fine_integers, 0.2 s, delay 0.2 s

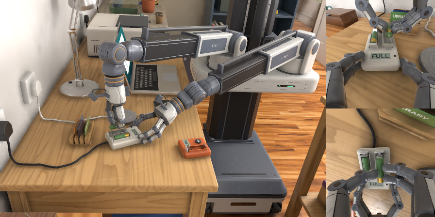R 560 -631 792, 11 4 -99, -90 -42 -12, 7, tips 0 -13 130, 12 11 132, -12 12 132. L 548 -561 760, 42 -81 -42, -90 -42 -9, 69, tips 0 45 146, 12 -38 146, -12 -43 147. Camera 1393 -545 1343, -86 6 -50, 4 100 5
56029,-63124,79172,-25649,16379,-1111,716,0,-1275,13044,1151,1149,13159,-1152,1151,13156,54754,-56110,75989,18934,-12805,12875,6866,0,4488,14570,1152,-3837,14646,-1151,-4341,14671

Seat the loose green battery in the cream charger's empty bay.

56265,-63060,78054,-25714,16264,-1086,0,0,618,11543,1151,-674,11862,-1151,-655,11945,54753,-56125,75935,18939,-12794,12850,6478,0,4257,14565,1151,-3892,14650,-1151,-3932,14668
